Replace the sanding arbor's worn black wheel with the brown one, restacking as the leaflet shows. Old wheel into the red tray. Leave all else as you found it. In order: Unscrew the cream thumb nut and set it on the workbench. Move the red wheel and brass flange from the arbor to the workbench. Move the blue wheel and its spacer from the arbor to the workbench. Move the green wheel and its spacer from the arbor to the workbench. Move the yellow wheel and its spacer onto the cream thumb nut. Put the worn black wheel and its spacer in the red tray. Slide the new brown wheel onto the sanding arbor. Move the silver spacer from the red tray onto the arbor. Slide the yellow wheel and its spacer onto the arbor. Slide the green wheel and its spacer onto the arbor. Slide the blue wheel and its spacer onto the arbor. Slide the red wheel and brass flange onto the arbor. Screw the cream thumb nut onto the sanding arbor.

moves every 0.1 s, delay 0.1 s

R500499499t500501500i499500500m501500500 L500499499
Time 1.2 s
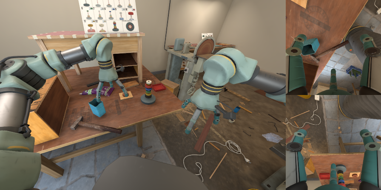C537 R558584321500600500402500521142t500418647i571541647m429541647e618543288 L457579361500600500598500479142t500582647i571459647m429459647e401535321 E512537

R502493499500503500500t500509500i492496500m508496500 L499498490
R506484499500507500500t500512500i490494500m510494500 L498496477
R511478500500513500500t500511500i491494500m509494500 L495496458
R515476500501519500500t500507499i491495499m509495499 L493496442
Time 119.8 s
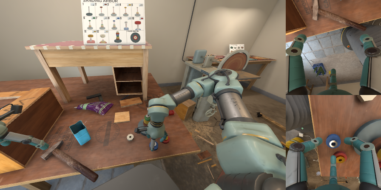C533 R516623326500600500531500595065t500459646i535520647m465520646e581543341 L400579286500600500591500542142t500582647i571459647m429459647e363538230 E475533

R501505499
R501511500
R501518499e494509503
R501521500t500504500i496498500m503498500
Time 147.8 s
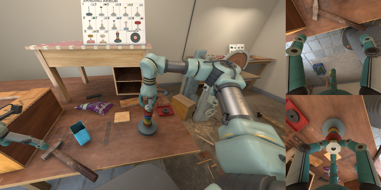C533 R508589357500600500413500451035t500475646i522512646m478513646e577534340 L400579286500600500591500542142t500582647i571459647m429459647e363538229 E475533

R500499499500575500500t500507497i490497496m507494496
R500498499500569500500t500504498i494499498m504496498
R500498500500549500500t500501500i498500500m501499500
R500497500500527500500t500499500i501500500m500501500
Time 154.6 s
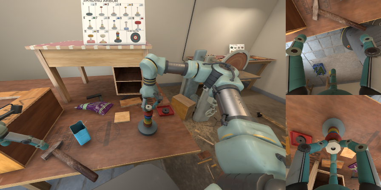C533 R508589357500600500401500513035t500475646i522513646m478513646e577537341 L400579286500600500591500542142t500582647i571459647m429459647e363538229 E475533

Rt500499500i501501500m499500500
Rt500498500i502501500m498501500
R501498499t500497500i502502500m497501500
Rt500495500i504503500m494502500
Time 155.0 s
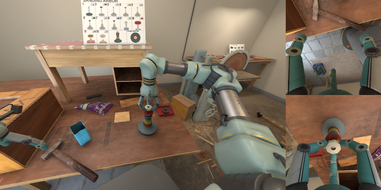C533 R509589357500600500414500551039t500473646i524514646m477514647e577539342 L400579286500600500591500542142t500582647i571459647m429459647e363538229 E475533

Rt500493500i506503500m493503500
Rt500494500m495503500
hold
R500499499500492500500
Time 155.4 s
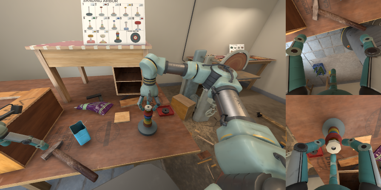C533 R509589357500600500414500551052t500466646i529517646m470517647e577539342 L400579286500600500591500542142t500582647i571459647m429459647e363538229 E475533

R500499499500471500500
R500499499500449500500
R500498499500433500500
R500498499500427500500
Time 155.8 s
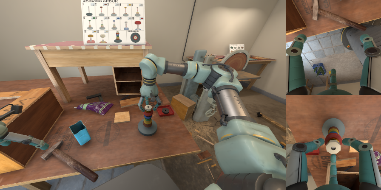C533 R508589357500600500404500529055t500464646i530518646m469518647e577538341 L400579286500600500591500542142t500582647i571459647m429459647e363538229 E475533

R501498499500426500500
R501499499500426500500
R501499499500426500500
R500499499500426500500
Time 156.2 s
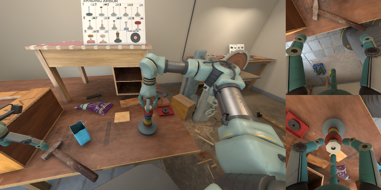C533 R509589357500600500413500451055t500464646i530518646m469518647e577535341 L400579286500600500591500542142t500582647i571459647m429459647e363538229 E475533

R500499499500426500500
R500499499500426500500
R501499499500426500500
R501499499500425500500
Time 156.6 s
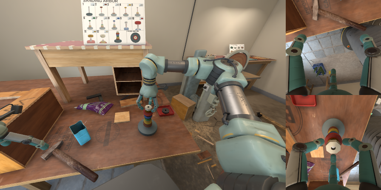C533 R508589357500600500477500403055t500464646i530518646m469518647e577532340 L400579286500600500591500542142t500582647i571459647m429459647e363538229 E475533

R501499499500425500500
R501498499500425501500e498490497
R501498499500426500500
R501498499500426501500
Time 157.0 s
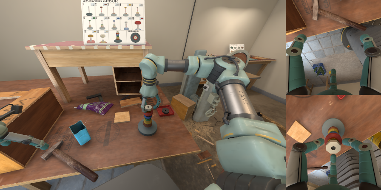C533 R508589357500600500557500418055t500464646i530518646m469518647e577530339 L400579286500600500591500542142t500582647i571459647m429459647e363538229 E475533

R500499499501426500500
R500499499501426500500
R501499499501426500500
R501499499500426500500
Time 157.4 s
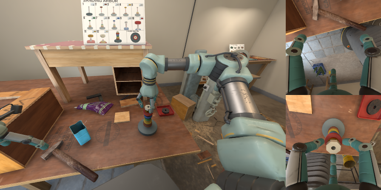C533 R508589357500600500599500486055t500464646i530518646m469518647e576527338 L400579286500600500591500542142t500582647i571459647m429459647e363538230 E475533

R501499499500426500500
R500498499500426500500
R500498500500426500500
R500498499500425500500
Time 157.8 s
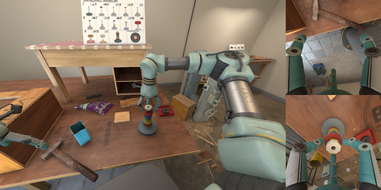C533 R509589357500600500578500563055t500464646i530518646m469518647e576525337 L400579286500600500591500542142t500582647i571459647m429459647e363538229 E475533

R501499499500426500500
R501500499500434500500t500506500i495497500m506496500
R501500499500455500500t500512500i490494500m511494500
Rt500511500
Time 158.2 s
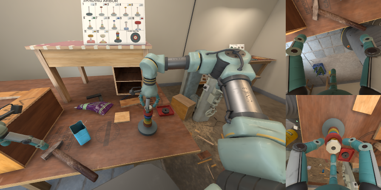C533 R509589357500600500508500600052t500466646i530517646m470517647e576524337 L400579286500600500591500542142t500582647i571459647m429459647e363538230 E475533

Rt500503499i496498499m505497498
R500499499500507500500t500504498i494496497m509495496
R500500499500530500500t500506497i492495496m510495495
R500499499500552500500e498501501
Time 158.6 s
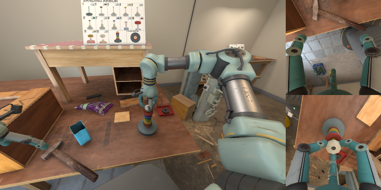C533 R509589357500600500489500599037t500474646i523513646m477513647e576524337 L400579286500600500591500542142t500582647i571459647m429459647e363538229 E475533

R500499499500567500500i492496497m510494496
R500498499500572500500i492497498m508495497
R500499499500574500500
R500499499500574500500i492497497m509494496
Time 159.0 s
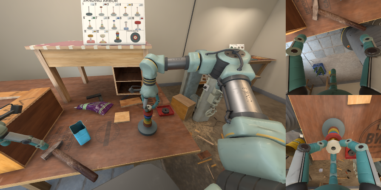C533 R508589357500600500549500587036t500475646i523512646m478513646e576524337 L400579286500600500591500542142t500582647i571459647m429459647e363538230 E475533

R500499499500575500500t500507497i490496496m511493495
R500499499500574500500t500508497i489495496m512492495
R500499500500575500500i488495495
R500498500500574500500
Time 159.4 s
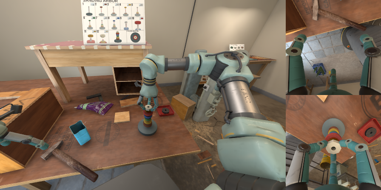C533 R508589357500600500597500523035t500475645i522513646m477513646e576526338 L400579286500600500591500543142t500582647i571459647m429459647e363538230 E475533

R500499500500575500500
R501499499500574500500t500507498i490495496m511493495
R501499499500575500500t500508497i489494495m513492494
R501499499500574500500e499505502
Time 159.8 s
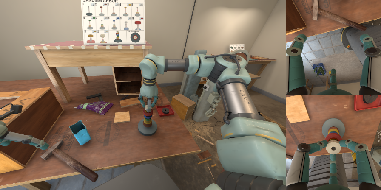C533 R508589357500600500583500444035t500475645i522513646m477513646e577529339 L400579286500600500591500542142t500582647i571459647m429459647e363538230 E475533

R501498499500575500500
R501498499500574500500
R501499499500575500500
R501499499500574500500t500507497i490496496m511493495
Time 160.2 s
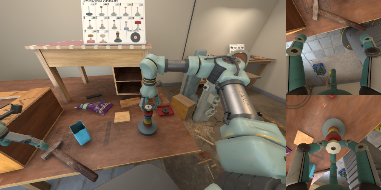C533 R508589357500600500514500401035t500475646i522512645m477513646e577530339 L400579286500600500591500542142t500582647i571459647m429459647e363538230 E475533

R501499499500575500500t500508497i489495496m512492495
R501498499500574500500
R501498499500575500500
R501499499500574500500
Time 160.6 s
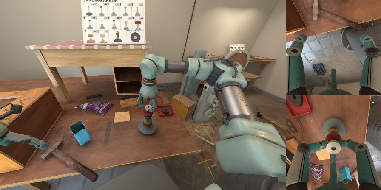C533 R508590357500600500437500422035t500475646i522513645m477512646e577533340 L400579286500600500591500542142t500582647i571459647m429459647e363538229 E475533

R501499499500575501500
R501499499500574501500
R501499499500574501500t500507497i490495496m511494495e497508503
R500498499500566500500t500504499i494497498m507496498
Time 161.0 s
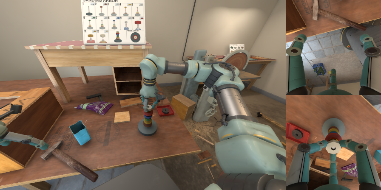C533 R509590357500600500400500494035t500475646i522513646m477512646e577537341 L400579286500600500591500542142t500582647i571459647m429459647e363538229 E475533

R500497499500545500500t500501500i499500500m501499500
Rt500499500i501501500m499500500
Rt500498500i502502500m498501500
Rt500497500i503502500m497501500
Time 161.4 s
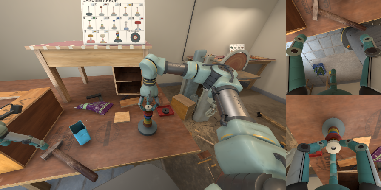C533 R508590357500600500413500550038t500473646i524513646m476513647e577538341 L400579286500600500591500542142t500582647i571459647m429459647e363538229 E475533

Rt500494500i505503500m494503500
Rt500493500i505503500m494504500
Ri504503500
R501499499500499500500
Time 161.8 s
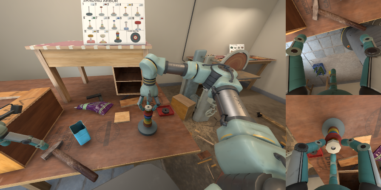C533 R508589357500600500414500551049t500467646i528516646m471516647e577538342 L400579286500600500591500542142t500582647i571459647m429459647e363538229 E475533

R501499499500482500500i502501501
R501499499500459500500t500499501
R501498499500439500500
R501498498500430500500
